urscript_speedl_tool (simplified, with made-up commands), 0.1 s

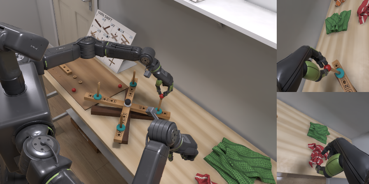R 201 704 457, -1 100 0, 91 1 42, 22, tips 15 21 124, 15 73 125, 7 44 74, -9 40 66, -21 39 59. L 198 809 888, 0 100 1, -99 -1 17, 8, tips 15 -35 124, 24 -59 125, 6 -58 125, -10 -40 66, -22 -39 60. Base. Camera 1023, 6 67 74, 100 -9 0

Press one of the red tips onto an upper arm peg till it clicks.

right: speedl(in_tool([0.000, 0.000, 0.000, 0.00, 0.00, 0.00]), a=5)
right: rq_move(197)
right: set_thumb([0.000, 0.000, 0.000])
right: set_index([0.000, 0.000, 0.000])
right: set_middle([0.000, 0.000, 0.000])
right: set_ring([0.000, 0.000, 0.000])
right: set_little([0.000, 0.000, 0.000])
left: speedl(in_tool([-0.001, -0.002, 0.022, 0.00, 0.00, 0.00]), a=5)
left: rq_move(234)
left: set_thumb([0.000, 0.000, 0.000])
left: set_index([0.000, 0.000, 0.000])
left: set_middle([0.000, 0.000, 0.000])
left: set_ring([0.000, 0.000, 0.000])
left: set_little([0.000, 0.000, 0.000])
set_base([0.000, 0.000, 0.00])
